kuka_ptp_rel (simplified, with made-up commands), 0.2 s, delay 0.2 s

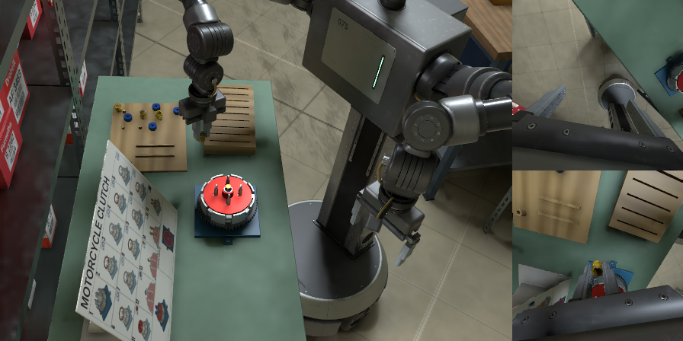R joints 110 21 -113 111 -69 12 93, 487 -157 154, 0 0 -100, -100 9 0, 18. L joints -30 137 33 116 -64 31 149, 447 389 293, 0 0 -100, 0 -100 0, 110. Torso joints 777. Camera 1080 665 1151, -47 -48 -74, -78 62 9

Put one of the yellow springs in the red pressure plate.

R: PTP_REL {A1 -1.25, A2 -7.72, A3 1.00, A4 -8.60, A5 -0.47, A6 1.74, A7 3.97}
R: GRIP(8.5)
L: PTP_REL {A1 0.09, A2 -0.07, A3 0.01, A4 0.18, A5 -0.01, A6 -0.06, A7 0.10}
